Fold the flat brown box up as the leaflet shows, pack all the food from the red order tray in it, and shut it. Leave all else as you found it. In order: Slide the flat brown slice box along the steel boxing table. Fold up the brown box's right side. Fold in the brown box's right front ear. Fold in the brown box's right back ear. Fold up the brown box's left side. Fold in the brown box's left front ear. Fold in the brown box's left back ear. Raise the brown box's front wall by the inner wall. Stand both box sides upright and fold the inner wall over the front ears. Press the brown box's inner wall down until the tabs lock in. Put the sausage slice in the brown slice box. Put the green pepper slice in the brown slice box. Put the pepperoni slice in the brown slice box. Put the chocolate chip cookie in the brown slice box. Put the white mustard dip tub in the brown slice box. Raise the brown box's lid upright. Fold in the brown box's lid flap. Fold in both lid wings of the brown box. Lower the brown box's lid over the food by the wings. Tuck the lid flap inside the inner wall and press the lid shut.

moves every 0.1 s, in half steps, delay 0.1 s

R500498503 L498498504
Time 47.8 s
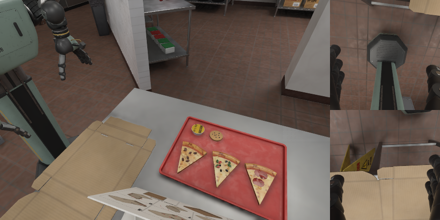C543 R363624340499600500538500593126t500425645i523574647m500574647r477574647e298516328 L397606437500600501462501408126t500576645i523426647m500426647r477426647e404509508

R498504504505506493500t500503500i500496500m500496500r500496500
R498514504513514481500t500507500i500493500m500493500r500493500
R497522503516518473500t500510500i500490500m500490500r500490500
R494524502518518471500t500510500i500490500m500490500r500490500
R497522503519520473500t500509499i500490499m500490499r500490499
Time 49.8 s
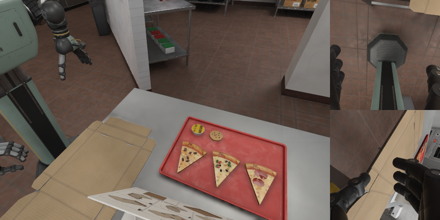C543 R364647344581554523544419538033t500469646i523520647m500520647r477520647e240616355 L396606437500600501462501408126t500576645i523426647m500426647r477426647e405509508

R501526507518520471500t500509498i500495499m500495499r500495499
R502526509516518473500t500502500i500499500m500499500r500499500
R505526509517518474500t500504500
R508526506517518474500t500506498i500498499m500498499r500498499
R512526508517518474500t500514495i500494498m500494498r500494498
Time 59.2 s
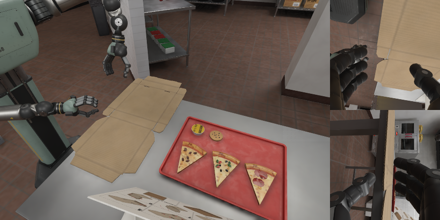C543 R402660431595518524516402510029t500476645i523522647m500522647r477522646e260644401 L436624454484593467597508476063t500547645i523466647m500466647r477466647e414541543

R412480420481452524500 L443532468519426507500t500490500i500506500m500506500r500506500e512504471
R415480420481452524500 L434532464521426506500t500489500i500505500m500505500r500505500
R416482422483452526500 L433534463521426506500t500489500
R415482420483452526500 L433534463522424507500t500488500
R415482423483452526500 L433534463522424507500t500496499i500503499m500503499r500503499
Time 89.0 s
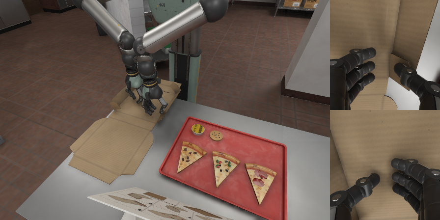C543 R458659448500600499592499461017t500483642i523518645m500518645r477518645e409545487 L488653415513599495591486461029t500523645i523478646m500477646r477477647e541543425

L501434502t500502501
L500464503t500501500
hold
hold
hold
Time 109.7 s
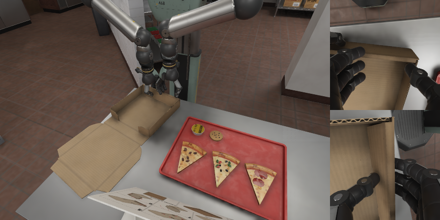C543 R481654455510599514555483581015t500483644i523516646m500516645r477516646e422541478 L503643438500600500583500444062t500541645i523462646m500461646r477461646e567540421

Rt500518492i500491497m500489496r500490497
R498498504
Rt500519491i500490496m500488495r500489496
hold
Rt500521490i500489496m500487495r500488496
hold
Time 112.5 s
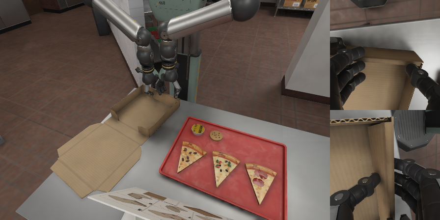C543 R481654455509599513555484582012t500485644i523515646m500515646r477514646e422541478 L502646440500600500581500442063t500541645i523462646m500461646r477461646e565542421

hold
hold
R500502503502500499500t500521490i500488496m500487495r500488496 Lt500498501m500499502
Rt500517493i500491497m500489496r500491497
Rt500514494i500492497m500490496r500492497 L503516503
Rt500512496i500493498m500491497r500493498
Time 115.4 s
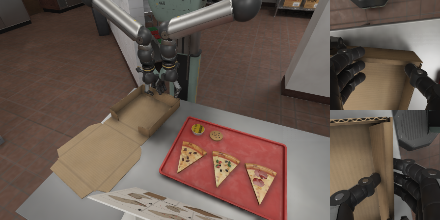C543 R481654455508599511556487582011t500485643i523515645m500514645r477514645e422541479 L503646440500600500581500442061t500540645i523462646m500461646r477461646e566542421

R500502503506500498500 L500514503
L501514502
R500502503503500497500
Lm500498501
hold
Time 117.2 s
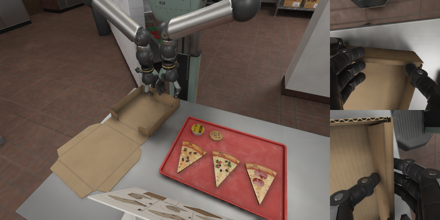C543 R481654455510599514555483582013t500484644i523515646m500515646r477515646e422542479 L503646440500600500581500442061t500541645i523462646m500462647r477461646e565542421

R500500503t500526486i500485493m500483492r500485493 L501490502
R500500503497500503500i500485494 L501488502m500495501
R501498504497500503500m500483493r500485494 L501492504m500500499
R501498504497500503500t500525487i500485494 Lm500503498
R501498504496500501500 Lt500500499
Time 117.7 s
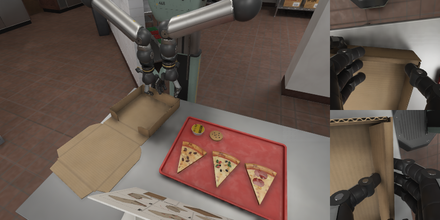C543 R481654455508599512556486582011t500486643i523515646m500514645r477514646e422541479 L503644440500600501581500442065t500540646i523462646m500458648r477461646e566541421

R500498503496500501500
R498498501497500503500
hold
R501498502498500501500
hold
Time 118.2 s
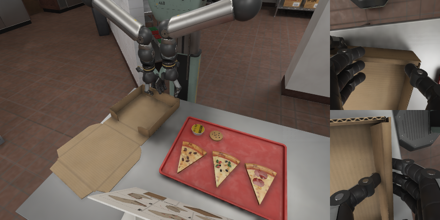C543 R481654455506599509556489582010t500486643i523514645m500513645r477513646e422541478 L503644440500600500581500442062t500540645i523462646m500461646r477461646e566541421

hold
hold
R500500503502500499500 L500502503
R500500503505500496500 L500508503
R498502501505500496500 L500512503
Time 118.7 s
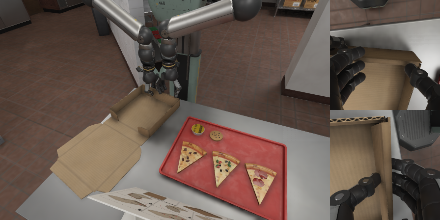C543 R481654455506599509556489582009t500486643i523513645m500513645r477513646e422541478 L503644440500600500581500442062t500540645i523462646m500461646r477461646e566541421

R498502501505500496500 L500514503
R498500501506500498500 L500514503
R498500501506500498500 L501516502t500500501m500500501
hold
hold
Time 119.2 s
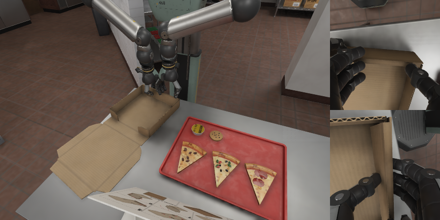C543 R481654455509599513555484582009t500486643i523513645m500513645r477513646e422542479 L503646440500600500581500442062t500541644i523462646m500461646r477461646e565542421

Rt500522489i500488495m500485493r500487495
Rt500517493i500491496m500488495r500490496 L501518502m500499502
Rt500513495i500492497m500490496r500492497 Lt500500501
Rt500511497i500494498m500491497r500494498
Rt500509497i500495498m500492497r500495498
Rt500508497m500493497 L503520500
Rt500508497i500496498r500496498 Lt500499501m500498502
Rt500507498m500494497
Rt500506498
Ri500496499 Lm500498502
Rt500509497i500495498m500492497r500495498 L501518502
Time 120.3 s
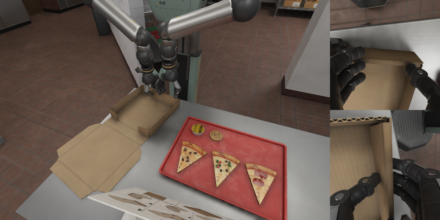C543 R481654455509599514556484582011t500485644i523514646m500514645r477514646e422542479 L502646440500600500581500442062t500541645i523462646m500462646r477461646e565542421

R501500502500500500500t500519492i500490496m500487495r500489496 L501504502m500497502e497498500
R500500503498500501500t500525487i500486494m500484493r500486494 L501492502t500499501e502490499
R500500503496500501500r500485494 L501490502e500488500
R501498504496500501500t500524487i500484494m500482492r500484494 Lm500499500e500498500
R501498504497500503500 Lt500500499m500502499
R501498504497500503500i500485494
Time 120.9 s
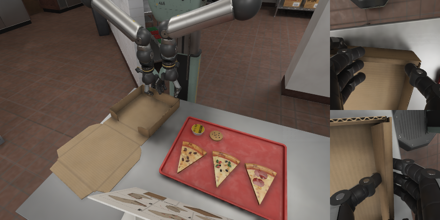C543 R481654455508599511556486582009t500487643i523514645m500513645r477513646e422541479 L503644440500600501581500442064t500540646i523462646m500459648r477461646e566541421

R501498502495500504500 Lt500501499
hold
Lm500500499
R498498501497500500500
hold
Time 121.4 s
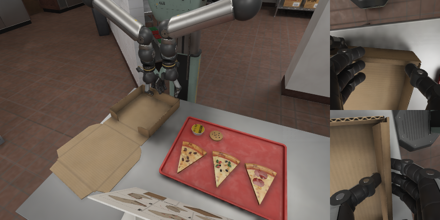C543 R481654455506599509556489582007t500487643i523512645m500512645r477512646e423541478 L503644440500600500581500442062t500541645i523462646m500461647r477461646e566541421

R500498503500500500500
hold
hold
R500500503502500499500 L500502503
R500500503503500497500 L500506503
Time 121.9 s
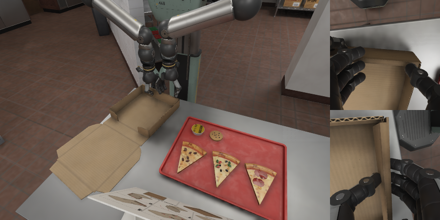C543 R481654455506599509556490582007t500487643i523512645m500512645r477511646e422541478 L503644440500600500581500442062t500541645i523462646m500461646r477461646e566541421

R498500501505500496500 L500512503
R500500500505500496500 L500514503
R500500500506500498500 L501514502
R500500500506500498500 L501518502
R500500500503500497500 Lt500499501m500499501
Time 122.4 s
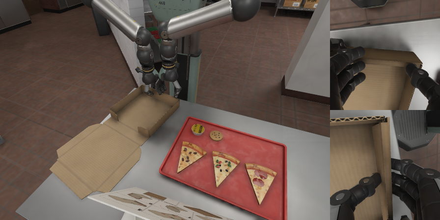C543 R481654455508599512555485582007t500487643i523512645m500512645r477511646e422542479 L502645440500600500581500442063t500542644i523462646m500462646r477461646e565542421

Lm500499502
Lt500498501
hold
Lm500498502
hold
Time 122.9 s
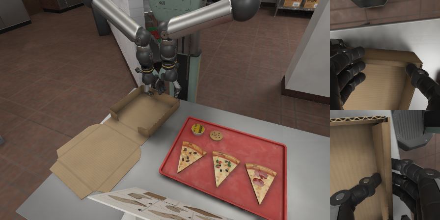C543 R481654455509599513555484582007t500487643i523512645m500512645r477511646e422542479 L502645440500600500581500442062t500542645i523462646m500462646r477461646e565542421

Lt500497501m500498502
R500502500
hold
Lm500498502
Lt500497501
Lm500497502
Rt500519491i500490496m500487494r500489495
Rt500515494i500492497m500490495r500492496 Lm500497502
Rt500512496i500494498m500491496r500493497 L501520502
Rt500509497i500495498m500492497r500494498
Rt500508497m500493497r500495498 L501522502t500497500
Rt500507497i500496498
Rt500507498m500494497r500496498
Rt500506499i500497499m500494498 Lt500496500m500496502
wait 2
R501502502500500500500t500513495i500492497m500490496r500492497 L500512500
R501502502497500503500t500523488i500487494m500485493r500486494 L497502497
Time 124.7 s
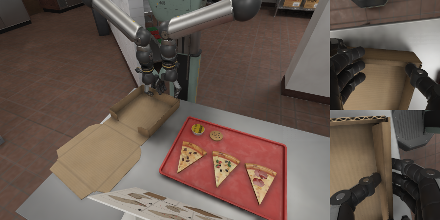C543 R481654455509599514555484582009t500486644i523513646m500513645r477512646e422542479 L503645440500600500581500442062t500541645i523462646m500461647r477461646e566542421

R501500502493500504500t500525487i500486494m500484493r500485494 L496494498
R503500503491500505500t500525487i500485494m500482492r500484493 L497490500t500499500
R503500503488500508500 L500490503t500502500m500499500
R501498504488500508500 Lm500502499
R501498504488500508500r500486494 Lm500503498
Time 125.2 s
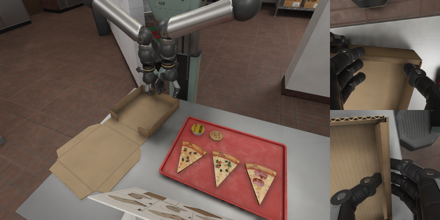C543 R481654455505600507556491583005t500488643i523511645m500511645r477510645e423541478 L502644439500600501581500442063t500538645i523462646m500458648r477461646e566541421

R501498504488500508500e512492495
R501498504488500508500 Lt500501500
R501498502490500506500t500525486m500486494r500488495
R500500503492500507500 L500498503
R500500503494500505500
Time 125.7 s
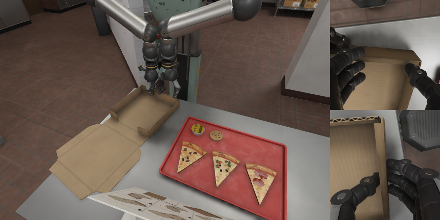C543 R481654455499600497556503583004t500488644i523510644m500509644r477509645e425539477 L502644439500600500581500442061t500540645i523462646m500461647r477461646e566541421

hold
hold
R498498504498500501500t500526485m500486494
hold
hold
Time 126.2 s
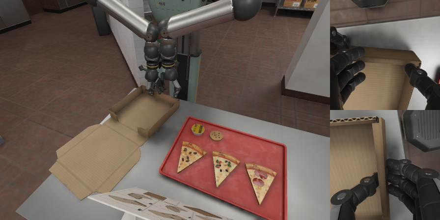C543 R481654455496600495556507583003t500488644i523509644m500509644r477509644e426539477 L502644439500600500581500442062t500540645i523462646m500461647r477461646e566541421

R501500502
hold
R500500503500500500500 L498502501
R500498503503500497500 L499508498
R498500501505500496500 L499512498
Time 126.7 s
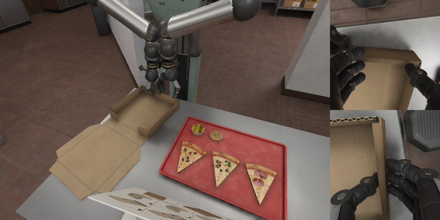C543 R481654455496600495556506583003t500488644i523509644m500509644r477509644e427539477 L502644439500600500581500442062t500540645i523462646m500461647r477461646e566541421

R498500501505500496500 L497514500e492504499
R498500501505500496500 L498514501
R498500501505500496500 L500516500
R498500501506500495500 L500518500
R500500500507500496500t500527484i500489496m500487494r500489496 L500520500m500499501
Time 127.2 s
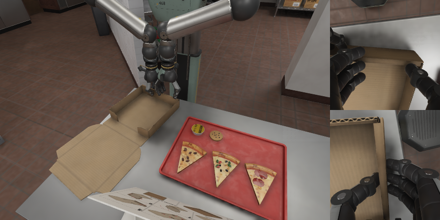C543 R481654455500600500556500583003t500487644i523509644m500509644r477508644e425540477 L502646438500600500581500442062t500541645i523462646m500462646r477461646e564541421

hold
R498500501502500499500
Lm500498502
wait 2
Rt500523488i500492497m500490496r500492497 Lm500497502
Rt500518491i500495499m500492497r500495498 L503520500t500498501
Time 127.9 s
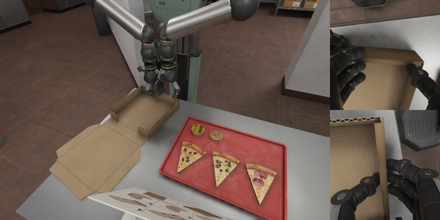C543 R481654455502600503556497583003t500488644i523509644m500509644r477508645e424540478 L501646439500600500581500442062t500541645i523462646m500462646r477461646e564542421

Rt500516493i500497499m500494498r500496499 Lm500497503
Rt500514494i500498500m500495499r500497500
Rt500512495r500498500 Lm500497503
Ri500499500m500496499 Lm500496502
Rt500511495r500498499 Lm500496502
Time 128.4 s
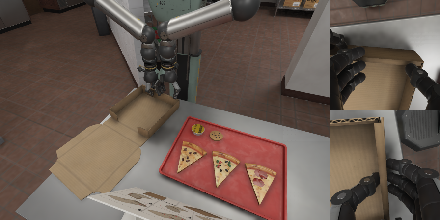C543 R481654455502600503556497583005t500487645i523510645m500509645r477509646e424540478 L502646438500600500581500442062t500541645i523462646m500462647r477461646e565542421

Rm500497499
Rt500508497i500499500r500499500
Rt500503499m500499500 L503522503
Rt500499500i500501500m500501500r500500501 L504522505
Rr500501500 Lm500495502
Rt500499500i500501500m500501500
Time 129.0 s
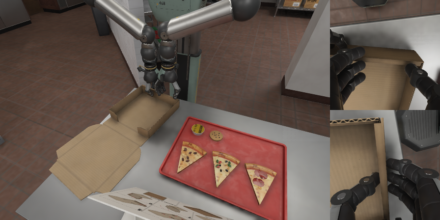C543 R481655455502600503556497583007t500486645i523511646m500510645r477510646e424540478 L502646438500600500581500442062t500541645i523462646m500462647r477461646e565542421

Ri500502500m500501500r500502500
Rt500498500i500503500m500503500r500503500 L504524505m500495501
Rt500493499i500507500m500507500r500508500
Rt500489499i500509501m500510501r500510500
Rt500492500i500508501r500509501
